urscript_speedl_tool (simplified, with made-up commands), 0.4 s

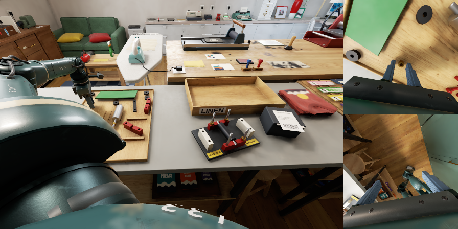R 463 236 -105, -1 100 -1, -16 -1 -99, 110. L -414 459 590, -1 100 0, 38 0 -93, 29. Base. Head 41 42. Camera 1329, 0 67 74, 100 0 0

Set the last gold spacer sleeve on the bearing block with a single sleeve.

right: speedl(in_tool([0.000, 0.000, 0.000, 0.00, 0.00, 0.00]), a=5)
right: rq_move(0)
left: speedl(in_tool([0.001, -0.001, 0.014, 0.00, 0.00, 0.00]), a=5)
left: rq_move(188)
set_base([0.000, 0.000, 0.000])
set_head([0.00, 0.00])
